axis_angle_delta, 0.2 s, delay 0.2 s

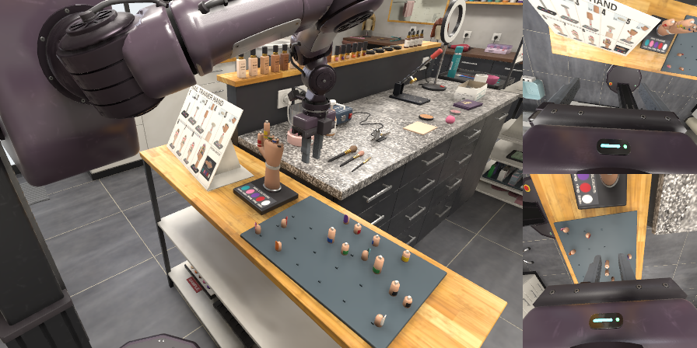R 545 -187 1057, 0 0 -100, 99 -11 0, 31. L 442 246 1278, 0 0 -100, 0 -100 0, 110. Base. Camera -78 -618 1437, 61 61 -51, 71 -71 1

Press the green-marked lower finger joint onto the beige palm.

right position: -1.8 -10.7 -4.2; rotation: 0.08 0.15 0.98 1.1
left position: 0.0 -0.1 0.0; rotation: 0.98 0.12 -0.13 0.1
base: 0.0 0.0 0.0
